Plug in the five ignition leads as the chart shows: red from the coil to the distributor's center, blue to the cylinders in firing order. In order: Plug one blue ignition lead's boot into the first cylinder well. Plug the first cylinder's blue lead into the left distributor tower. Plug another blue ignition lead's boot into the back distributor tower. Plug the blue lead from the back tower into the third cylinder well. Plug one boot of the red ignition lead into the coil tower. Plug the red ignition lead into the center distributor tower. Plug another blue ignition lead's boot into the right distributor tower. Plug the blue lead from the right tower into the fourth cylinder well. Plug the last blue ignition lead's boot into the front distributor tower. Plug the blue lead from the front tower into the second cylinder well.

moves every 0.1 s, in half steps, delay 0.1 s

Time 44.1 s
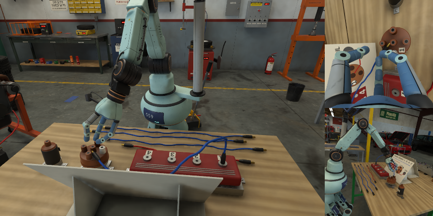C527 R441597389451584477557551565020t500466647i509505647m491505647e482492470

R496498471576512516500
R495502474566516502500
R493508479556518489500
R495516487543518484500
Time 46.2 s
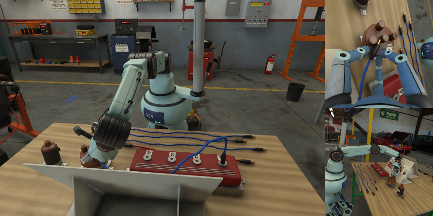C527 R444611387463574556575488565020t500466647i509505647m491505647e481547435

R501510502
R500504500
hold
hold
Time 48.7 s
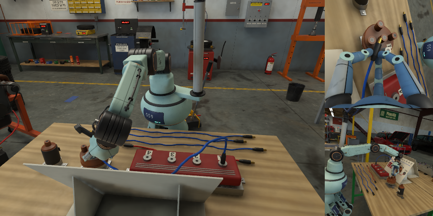C527 R444609387462575554575490566007t500476646i505502647m495502647e481542436

R493460505474498511500
R491462510464498513500
R487468514451502512500
R482476519440504508500
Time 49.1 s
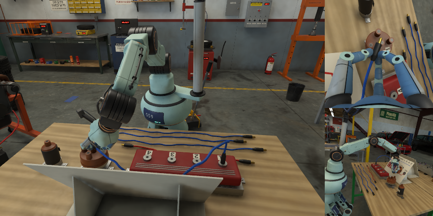C527 R442601388455580539574509567007t500476646i505501647m495502647e482522444

R480480519434508502500
R481482521429512496500
R481484521430516488500
R481484521429518482500
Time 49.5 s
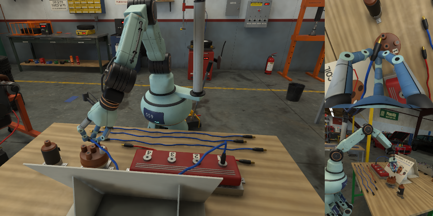C527 R438597391453588501577541549007t500476646i505501647m495502647e480498463

R480484519431520475500
R480484519430522469500
R482486519438522467500
R485488517447520466500
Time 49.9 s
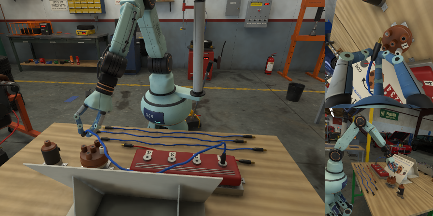C527 R433593394464585461589544513007t500476646i505501647m495502647e478486481

R496488517452518464500
R512488523455514460500
R530492524462508462500
R541498520471504467500
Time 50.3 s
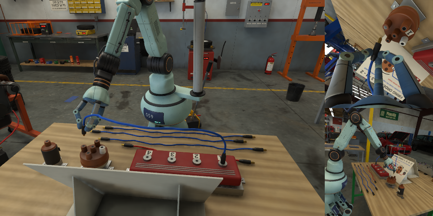C527 R432590398477573435597519487007t500476646i505501647m495502647e476482490

R543508510480502474500
R541516500490498481500
R533522490495496489500
R519526483
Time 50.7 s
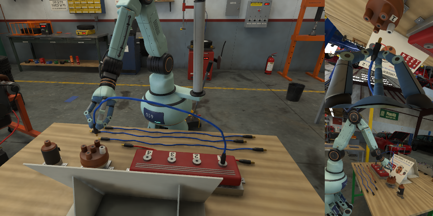C527 R441591400489565424599497484007t500476646i505501647m495502647e475482491

R506524482
R501518487
R501510491
hold
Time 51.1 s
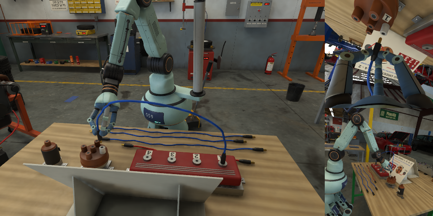C527 R444596397491564424599496485007t500476646i505501647m495502647e473484486

hold
hold
hold
hold
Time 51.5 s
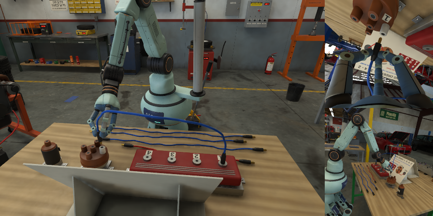C527 R444597396491564424599496485007t500476646i505501647m495502647e473485485

hold
R501502502495500498500
R501504502490500498500
R501508502488500498500
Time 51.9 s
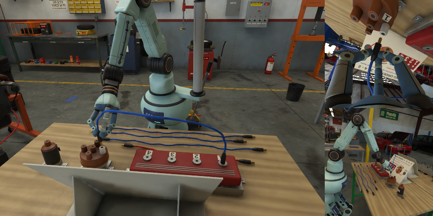C527 R444597396492563423599495485007t500476646i505501647m495502647e473485485

R502512504487500499500
R500512504488502498500
R499510503493502499500
R501512502496500500500
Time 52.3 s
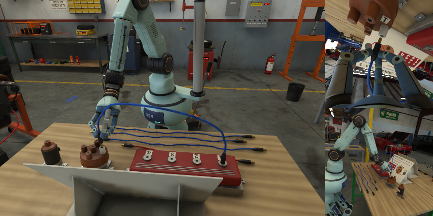C527 R444599397492556418599493485007t500476646i505501647m495502647e470487482

R500512500
R500508500
R500506500
hold
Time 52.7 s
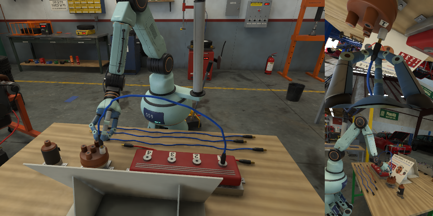C527 R444601397492555417599492486007t500476646i505501647m495502647e469489480

hold
hold
hold
hold
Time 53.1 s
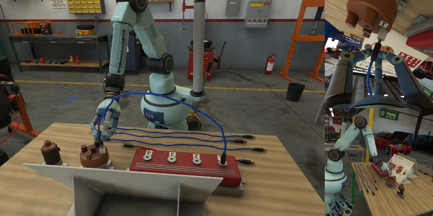C527 R444601397492555417599493486007t500476646i505501647m495502647e468489480

R500506500t500527486i465481467m535481466
R499512498t500529484i464481464m537480463
R499518498i464481463m537480462
R499522498
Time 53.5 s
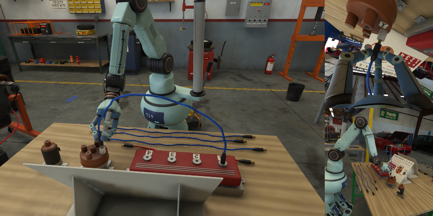C527 R444602397492554416599493486007t500477645i504501646m494501647e468490479

R501520497
R502522499
hold
hold
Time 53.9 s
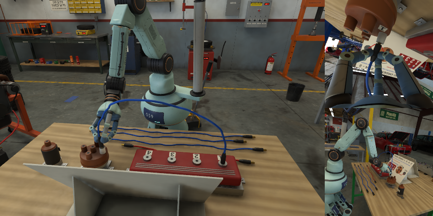C527 R444603396492554416599493486006t500477645i503502646m494502647e467491478

hold
hold
hold
hold
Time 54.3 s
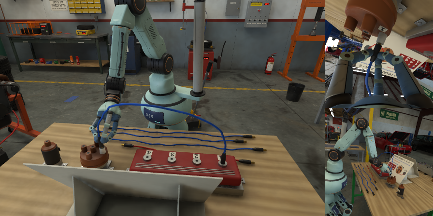C527 R444604397491554416599493486006t500477645i503502646m494502647e467491478

R501520497
hold
R502520499i466480464
hold
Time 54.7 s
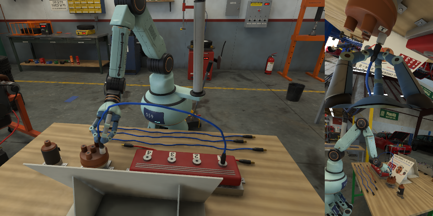C527 R444604396491554416599494486006t500477645i503502646m493502647e467491477

hold
hold
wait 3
R499510498
R499504498
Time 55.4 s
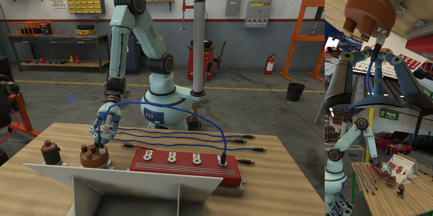C527 R444604397491554416599493486006t500477645i503502646m494502647e467492477

R500500500
R500496500
hold
hold
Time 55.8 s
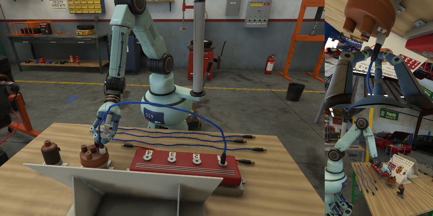C527 R444604397492555417599493486006t500477645i504502646m494502647e467491478

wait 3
Rt500492499i495498495m507497494
Rt500483499i505503500m497503499
Rt500483499
Rt500489501
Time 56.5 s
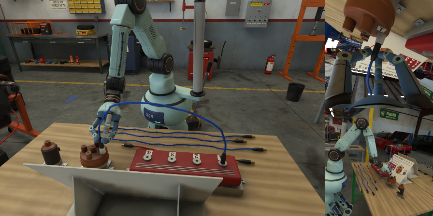C527 R444604396492555417599492486013t500470644i506502646m493502646e467491478

Rt500501502
Rt500505502
Rt500506501
hold
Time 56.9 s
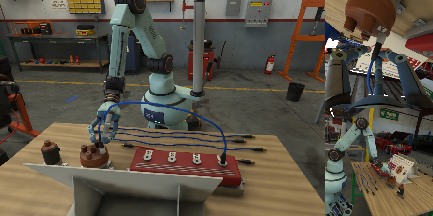C527 R444604396492555417599492486022t500463646i509505646m491505646e467491478

hold
hold
R501500502
R502498506
R505496517
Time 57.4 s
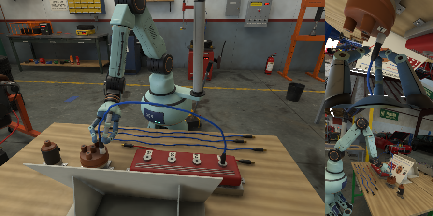C527 R444604397492555417599492486020t500466646i509505646m491505646e467491478

R506492530503498501500
R505492542507496506500
R501494549512492512500
R497498554520486522500
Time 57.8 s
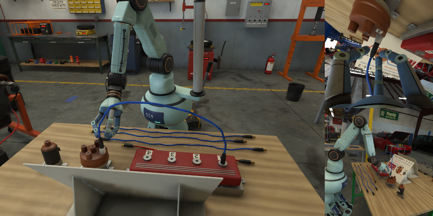C527 R445602404492558419599496487020t500466646i509505646m491505646e469488482

R492502558531480532500
R489508555541472541500
R484512550549466549500
R479512548555460553500
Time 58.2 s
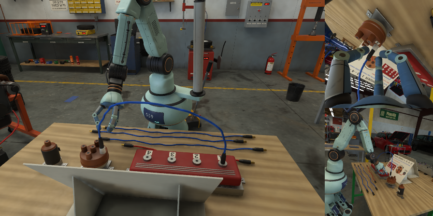C527 R443604417488574434597523507020t500466646i509505646m491505646e473482491

R479510548559456551500
R481510547563452551500
R482512545566450548500
R484518544570448546500
